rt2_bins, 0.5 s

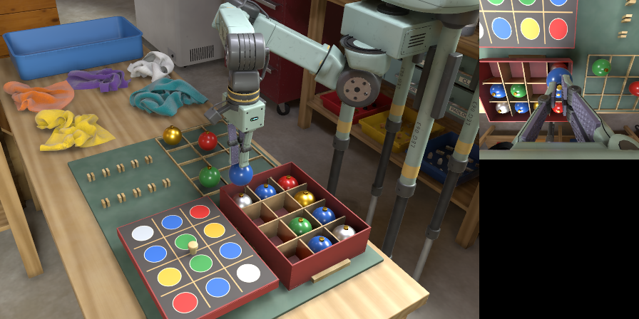R 638 81 177, 0 -1 -100, 1 -100 1, 8. Base. Camera 1076 776 751, -43 -69 -58, -86 52 2

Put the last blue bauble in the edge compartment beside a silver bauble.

0 127 176 76 128 128 128 237 128 128 128
